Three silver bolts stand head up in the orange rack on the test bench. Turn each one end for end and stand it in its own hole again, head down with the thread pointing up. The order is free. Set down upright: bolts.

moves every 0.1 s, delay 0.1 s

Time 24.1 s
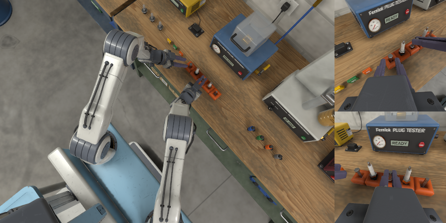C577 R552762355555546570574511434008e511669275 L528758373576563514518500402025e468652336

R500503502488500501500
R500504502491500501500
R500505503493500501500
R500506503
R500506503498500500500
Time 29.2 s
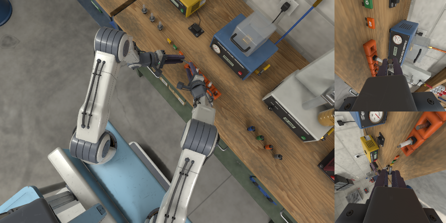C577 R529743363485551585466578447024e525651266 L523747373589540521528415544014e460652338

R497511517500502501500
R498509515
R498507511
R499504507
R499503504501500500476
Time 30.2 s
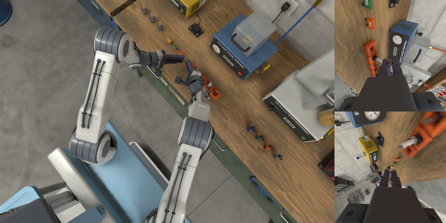C577 R528747370486550585464578448008e523660270 L524747373589540521528414544020e460652338

L500500500
hold
R501499500500500499500 L498499500
R506500499500500497500 L487495500
R510500499501499493500 L474490502503501501500
R512501500502499485500 L466489507514507506500
R510502502503498476500 L466490512527514511500
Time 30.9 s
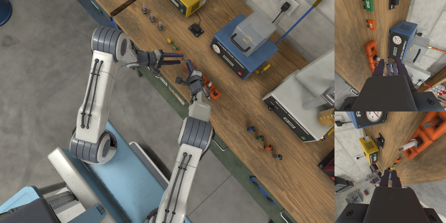C577 R530747370487550586467579449008e523660270 L520746374589540521528414543031e457650338

R508503503502498467500 L472494515536520515500
R506503504501498462500 L478496515539522515500
R505503504499498458500 L484499514539524516500
R504504504496498456500 L487500513539525516494
R504505504493498455500 L489500514540526516500
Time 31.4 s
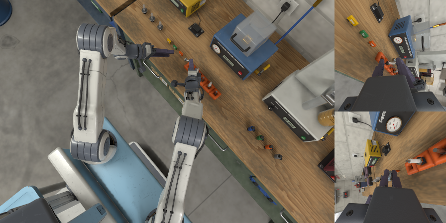C577 R533749372508549587509587451008e518660272 L508743379586548519550414488031e449646338

R504506504490498456500 L490501514540527515500
R504506504487498457500 L492502513539528515500
R504507505484499458500 L493503513538529515500
R503510505481499459500 L496504513537529514500
R503514505480500461500 L498506513535529513500
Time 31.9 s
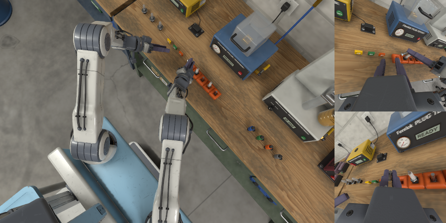C577 R535751374537546581560555441008e507666275 L504744385581557515547454424025e448644337

R501519503483500471500 L501508511530525511500
R501524502488500482500 L504508509524520509500
R501519501494500492500 L505506506515513506500
L503504503
R500502500
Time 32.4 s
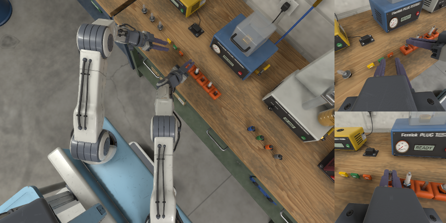C577 R536759375555545570574514434008e500681276 L504747390576564513519498402025e449647338

hold
hold
hold
R499501500
R498504500501500500500
R498506499
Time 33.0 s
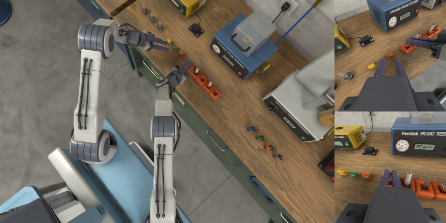C577 R535760375555544570574513434008e500682277 L504747390575564513517500402025e450647339

R499506499
R500504499
R500503497
R500502496
R499502495498500500500
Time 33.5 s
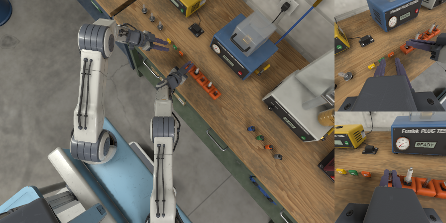C577 R535762375555544571574514434008e500684276 L504747390576564513517500402025e450647339

R500502497495501500500
R499501498491501501500
R500501500488500501500
R500502501488500501500
R501503502489500501500
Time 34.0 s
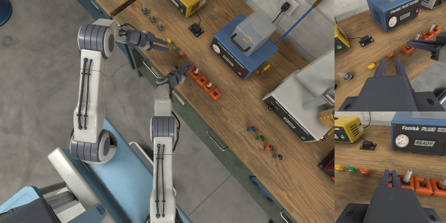C577 R535763374556551565573507432008e499682277 L504747390576564513517500402025e450647339

R500505503492500501500
R500507503494499500500
R500507503
R501506503499500500500
R500506503
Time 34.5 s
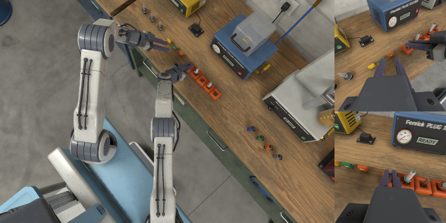C577 R535765375555558560574500432008e500686276 L504747390576564513517500402025e450647339

R500506503
hold
hold
hold
R500500501501500500516
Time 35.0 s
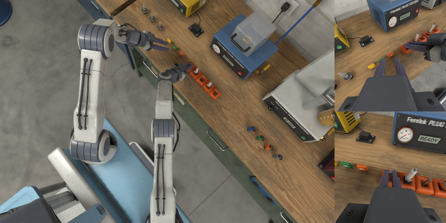C577 R535767376555558560573500432008e500690276 L504747390576564513517500402025e450647339

hold
hold
hold
R500499499
R497496496
R492492491
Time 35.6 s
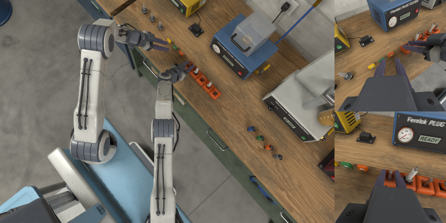C577 R535767376555558560573501432024e500690276 L504747390576564513517500402025e450647339

R486486485
R482481480
R478476476
R475474473
R474473472499500500500
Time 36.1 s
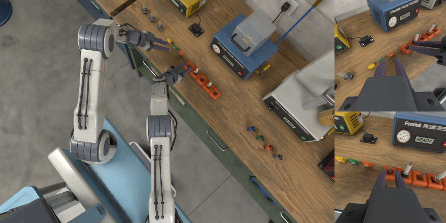C577 R529761370555558560573501432024e496675276 L504747390576564513517500402025e450647339

R475473472
R482480479
R489487487
R495495494
R498498498
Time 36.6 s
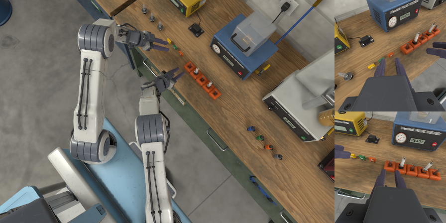C577 R520751359555558560574501432024e490659273 L504747390576564513517500402025e450647339

hold
hold
hold
hold
hold
